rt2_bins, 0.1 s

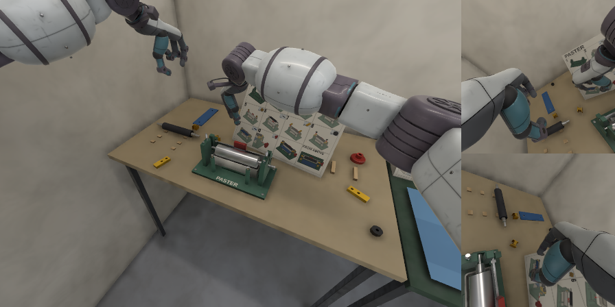R 905 93 960, -1 -19 -98, 89 44 -9, 25, tips 21 27 153, 22 89 154, 8 54 93. L 892 298 1143, 11 -1 -99, -95 31 -11, 37, tips 23 -19 142, 23 -98 143, 9 -54 93. Base. Head 8 41. Camera 232 12 1356, 75 11 -66, 14 -99 0

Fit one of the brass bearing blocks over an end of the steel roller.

0 135 144 117 126 128 134 202 128 128 128 128 128 128 128 128 128 133 139 135 127 135 145 176 128 128 128 128 128 128 128 128 128 128 128 128 128 128
